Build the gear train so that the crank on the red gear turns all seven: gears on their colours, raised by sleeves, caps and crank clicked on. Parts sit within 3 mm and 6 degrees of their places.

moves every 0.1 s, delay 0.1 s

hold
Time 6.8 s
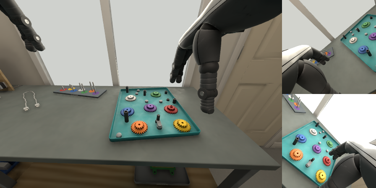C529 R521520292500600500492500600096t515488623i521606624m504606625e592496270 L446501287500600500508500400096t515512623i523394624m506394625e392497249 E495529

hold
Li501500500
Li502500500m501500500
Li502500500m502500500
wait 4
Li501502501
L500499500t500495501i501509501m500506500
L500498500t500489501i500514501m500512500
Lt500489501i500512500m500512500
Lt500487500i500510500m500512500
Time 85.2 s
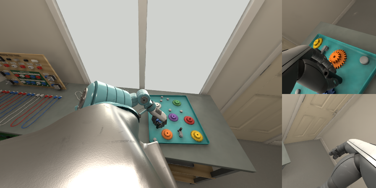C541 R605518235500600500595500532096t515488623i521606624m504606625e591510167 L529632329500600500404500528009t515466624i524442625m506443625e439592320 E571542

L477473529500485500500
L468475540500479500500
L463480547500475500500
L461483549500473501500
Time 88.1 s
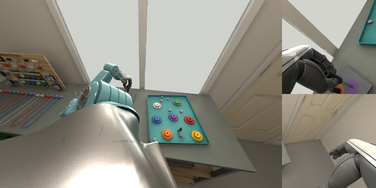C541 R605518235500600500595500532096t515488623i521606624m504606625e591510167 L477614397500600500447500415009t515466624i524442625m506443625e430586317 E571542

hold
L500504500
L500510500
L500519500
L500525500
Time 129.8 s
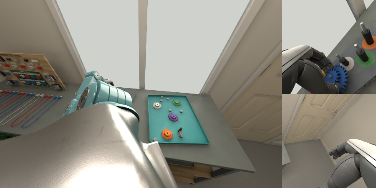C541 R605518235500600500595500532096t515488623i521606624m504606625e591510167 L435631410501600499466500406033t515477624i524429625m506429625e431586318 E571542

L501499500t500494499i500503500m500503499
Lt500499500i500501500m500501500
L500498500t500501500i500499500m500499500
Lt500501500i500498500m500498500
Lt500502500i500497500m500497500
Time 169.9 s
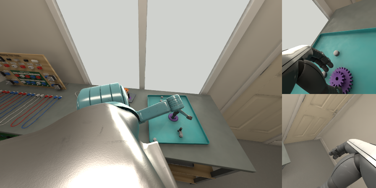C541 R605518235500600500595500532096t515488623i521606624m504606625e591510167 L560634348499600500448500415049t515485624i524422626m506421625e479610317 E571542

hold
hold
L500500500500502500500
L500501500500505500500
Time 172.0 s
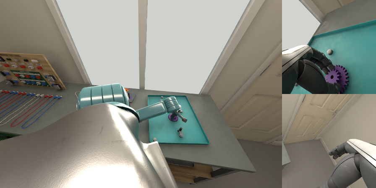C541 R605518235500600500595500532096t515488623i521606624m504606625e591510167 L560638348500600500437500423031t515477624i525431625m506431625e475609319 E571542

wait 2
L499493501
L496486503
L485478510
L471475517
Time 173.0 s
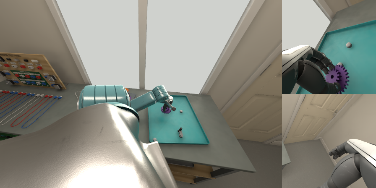C541 R605518235500600500595500532096t515488623i521606624m504606625e591510167 L544626358500600500437500422031t515477624i525432625m506431625e462604323 E571542

L446485531
L446485532
L447486532500499500500
L447486531t500485497m500506498
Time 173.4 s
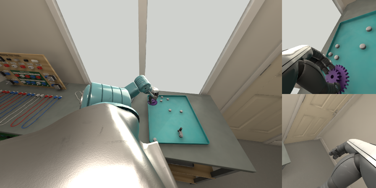C541 R605518235500600500595500532096t515488623i521606624m504606625e591510167 L521620371500600500437500422031t515477624i525432625m506431625e445597321 E571542

L447485531
L446485531
L447486532
L448487531
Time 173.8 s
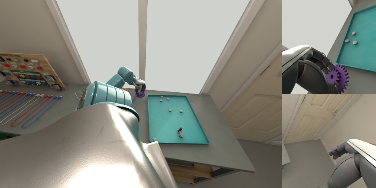C541 R605518235500600500595500532096t515488623i521606624m504606625e591510167 L496613386501600500438500422030t514477624i525432625m506431625e434590318 E571542

L454493527
L462501521
L477509513
L490512506
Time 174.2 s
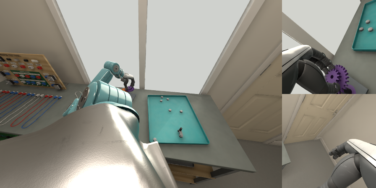C541 R605518235500600500595500532096t515488623i521606624m504606625e591510167 L479610395501600500438500422030t514477624i525432625m506431625e431587318 E571542

L498509502500499500500
hold
hold
hold
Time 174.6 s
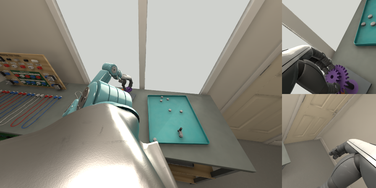C541 R605518235500600500595500532096t515488623i521606624m504606625e591510167 L477614397501600500438500421030t514476624i525432625m506431625e432587318 E571542

L500501499500499501500
L500504499
L500505499501499501500
L500505500
L500505500500499500500
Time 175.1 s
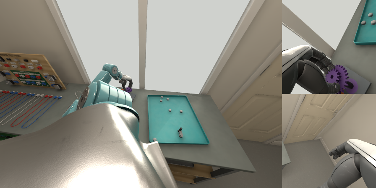C541 R605518235500600500595500532096t515488623i521606624m504606625e591510167 L476615397499600500439500421030t514476624i525432625m506431625e432588317 E571542

L500506500t502485496
L500506500
L500506500
L500505500
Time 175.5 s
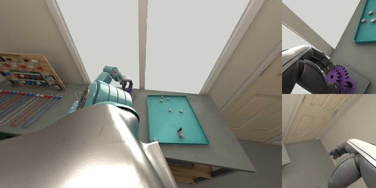C541 R605518235500600500595500532096t515488623i521606624m504606625e591510167 L476617397499600500440500420030t515476624i525432625m506431625e432589316 E571542

L500505500
L500506499
L500506499
L500506500
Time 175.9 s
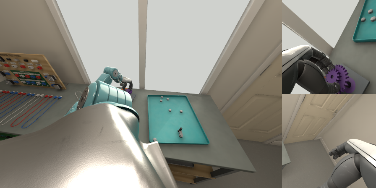C541 R605518235500600500595500532096t515488623i521606624m504606625e591510167 L476620397499600500440500420030t515476624i525431625m506431625e432589315 E571542

L500505500
L500505500
hold
hold
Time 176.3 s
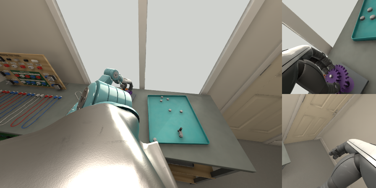C541 R605518235500600500595500532096t515488623i521606624m504606625e591510167 L476622397500600500440500420030t515476624i525431625m506431625e433590315 E571542

hold
L500499500t502490498i498506499m500505499
L500498500t500497500i499502500m500502500
Lt500501500i500499500m500499500
Lt500501500i500499500m500498500
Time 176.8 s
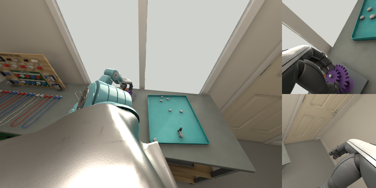C541 R605518235500600500595500532096t515488623i521606624m504606625e591510167 L476622397499600500440500420031t515477624i524431625m506430625e433590315 E571542

Lt500501500i500498500m500498500
Lt500502500i500498500m500497500
Lt500506500i500493500m500494500
Lt500506500m501494500
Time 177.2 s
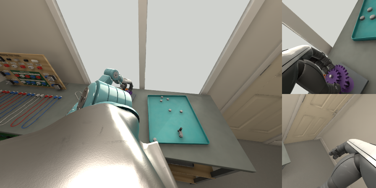C541 R605518235500600500595500532096t515488623i521606624m504606625e591510167 L476622397499600500440500420036t515479624i525428625m506428625e433590315 E571542

Lt500504500i499495500
hold
hold
L500499500
L501493500
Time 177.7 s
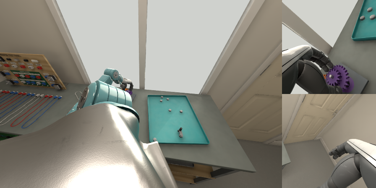C541 R605518235500600500595500532096t515488623i521606624m504606625e591510167 L476622397499600500440500420047t515484624i524422625m507422625e433590315 E571542

L504487500500501500500
L515486498500503500500
L529489496500505500500t501496500i500503500m500503500
L545497495500507500500t501494500i500505500m500505500
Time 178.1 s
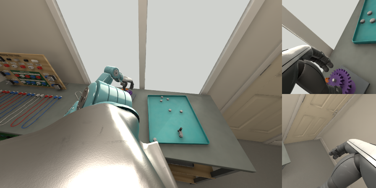C541 R605518235500600500595500532096t515488623i521606624m504606625e591510167 L479618396499600500439500421047t515484624i524422625m507422625e433589317 E571542

L555506494500509500500i500505500m500505500
L560512493500511499500t500496500i500505500m500505500
L561514493500512499500t500497500i500505500m500505500
L560514492500512500500t500499500i500501500m500501500
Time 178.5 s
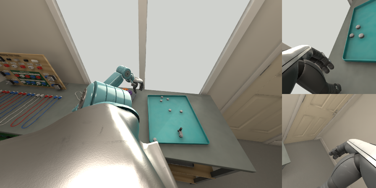C541 R605518235500600500595500532096t515488623i521606624m504606625e591510167 L504620393500600500427500431035t515478624i524428625m506428625e441590327 E571542

L560514493500512500500t500494499i500503499m500503499
L560515493500512499500t500501500i500501500m500501500
L559515493500511499500t500496499i500504499m500504499
L552518493500509499500t500501500i500500501m500501500
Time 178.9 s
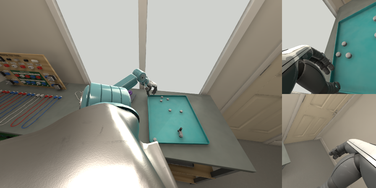C541 R605518235500600500595500532096t515488623i521606624m504606625e591510167 L526625391499600500418499443029t516475624i524431625m506431625e451590335 E571542

L543521495500507499500t500495500i500501500m500502500
L527520497500505499500t500501501i500499501m500499501
L512516498
L503509499i500499500m500499500
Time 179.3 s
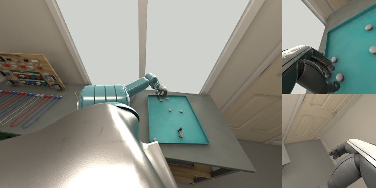C541 R605518235500600500595500532096t515488623i521606624m504606625e591510167 L544634389499600500412500453027t516473624i524432626m506432625e463592339 E571542

hold
L500500500
hold
L500501500
L500504500
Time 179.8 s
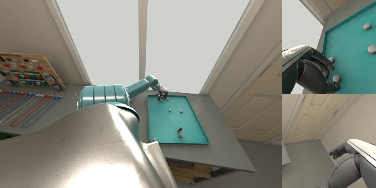C541 R605518235500600500595500532096t515488623i521606624m504606625e591510167 L545636388500600500412500453029t515475625i524431625m506431625e463592339 E571542

L500508500
L500510500
L500510500
L500507500
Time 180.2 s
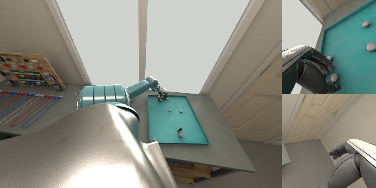C541 R605518235500600500595500532096t515488623i521606624m504606625e591510167 L545638389500600500412500453029t515475625i524431625m506431625e464593338 E571542

hold
hold
Lt500497500i500503500m500503500
Lt500491500i500509500m500508500
Lt500493500i500508500m500506500
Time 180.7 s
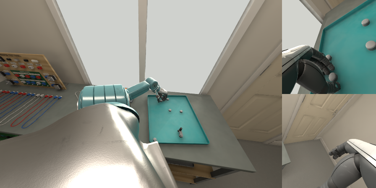C541 R605518235500600500595500532096t515488623i521606624m504606625e591510167 L545640389500600500412500453028t516475625i524431625m506432625e464593338 E571542

Lt500493498i500502499m500502499
Lt501488497i499504498m500505498
Lt501483495i499507498m499507497
Lt501486496i499508498m499508498
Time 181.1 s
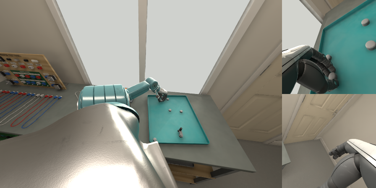C541 R605518235500600500595500532096t515488623i521606624m504606625e591510167 L545640389500600500412500453014t516467624i524438625m506438625e464593338 E571542

Li499508498
hold
hold
L499493501t500488496
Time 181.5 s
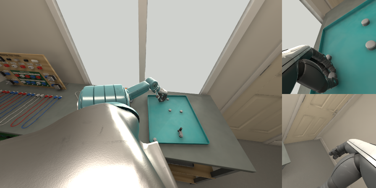C541 R605518235500600500595500532096t515488623i521606624m504606625e591510167 L545640389500600500412500453011t516465624i524439625m506439625e464593338 E571542

L497484501499499500500
L488471504500498500500
L476463506500496500500
L461464510500493500500
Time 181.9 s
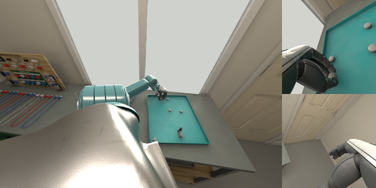C541 R605518235500600500595500532096t515488623i521606624m504606625e591510167 L543634389500600500413500451011t516465624i524440625m506439625e461591339 E571542

L448471514499491500500
L441480516500490501500
L438487516500489501500
L437492517500488500500
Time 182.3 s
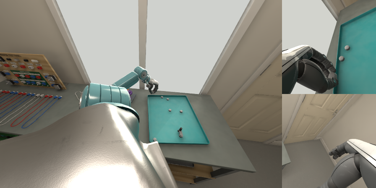C541 R605518235500600500595500532096t515488623i521606624m504606625e591510167 L523621394500600500419500441011t516465624i524440625m506439625e449587336 E571542

L436494517500487500500
L436495517499487501500
L436495517499487501500
L437494517500487501500t499489496m500507497
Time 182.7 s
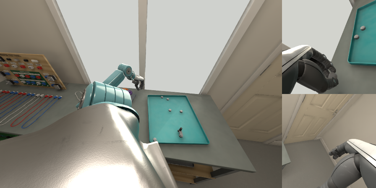C541 R605518235500600500595500532096t515488623i521606624m504606625e591510167 L496618401501600499431500428011t516465624i524440625m506439625e439587328 E571542

L437494516500487501500
L437494517500487501500
L437495517500487500500
L438495517500487500500
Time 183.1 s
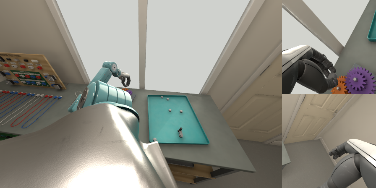C541 R605518235500600500595500532096t515488623i521606624m504606625e591510167 L469615409500600499446499416011t515465624i524440625m506439625e434585324 E571542

L437497517500488501500
L438502517501489501500
L440509516501489501500
L451521513500491501500
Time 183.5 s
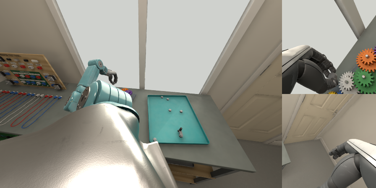C541 R605518235500600500595500532096t515488623i521606624m504606625e591510167 L442614415501600499461500408011t515465624i524440625m506439625e431580325 E571542

L464530510500494501500
L481529506
L493522503500498501500
L499512501
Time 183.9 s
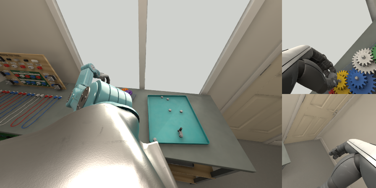C541 R605518235500600500595500532096t515488623i521606624m504606625e591510167 L426624420501600499470500405011t515465624i524440625m506439625e432579328 E571542

hold
hold
hold
L501501500501500500500
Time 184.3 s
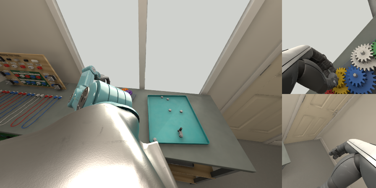C541 R605518235500600500595500532096t515488623i521606624m504606625e591510167 L426627420500600499471499404011t515465624i524440625m506439625e433580329 E571542

L502502500501500501500
L501504500501500501500
L500504500
L500504500
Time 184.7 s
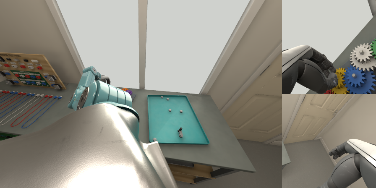C541 R605518235500600500595500532096t515488623i521606624m504606625e591510167 L426628420499600500471500404011t515465624i524440625m506439625e433580328 E571542

L500504500
L500504500
L500504500
L500504500
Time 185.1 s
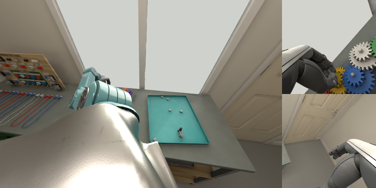C541 R605518235500600500595500532096t515488623i521606624m504606625e591510167 L426630420500600500471500404011t515466624i524440625m506440625e434581328 E571542

hold
hold
hold
Lt500491498i499504499m500505498
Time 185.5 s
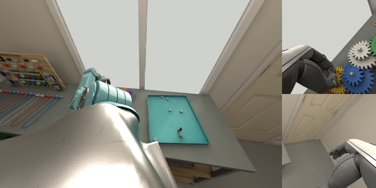C541 R605518235500600500595500532096t515488623i521606624m504606625e591510167 L426631420499600500471500404011t515466624i524440625m506440625e434581328 E571542

L500499500t500497499i500501499m500502499
L500498500t500501500i500499500m500499500
Lt500501500
Lt500501500i500498500m500498500
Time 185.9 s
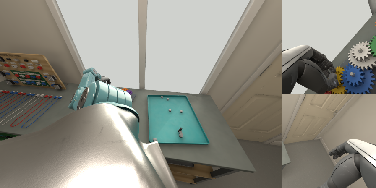C541 R605518235500600500595500532096t515488623i521606624m504606625e591510167 L426630420499600500471500404014t515468624i524439625m506439625e434581328 E571542

Lt500502500i500497500m500497500
Lt500505500i500495500m500495500
Lt500505500i500495500m500495500
Lm501497500
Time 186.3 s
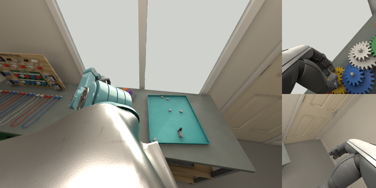C541 R605518235500600500595500532096t515488623i521606624m504606625e591510167 L426630420499600500471500404021t515471624i524435625m506435625e434581328 E571542

L500499500
L500493500
L502486499
L510475496
